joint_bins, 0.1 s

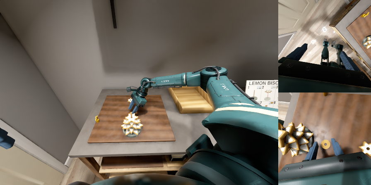R joints 88 58 -107 93 -63 54 -62, 485 -232 56, 5 51 -86, 99 -12 -1, 44. L joints -29 132 48 119 127 -82 54, 356 216 291, 0 0 -100, 0 -100 0, 110. Torso joints 429. Base. Head -32 36. Camera 103 -47 512, 68 -43 -59, -54 -84 0

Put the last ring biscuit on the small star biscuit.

127 127 128 127 128 128 127 103 128 128 128 128 128 128 128 255 128 128 128 128 128 128
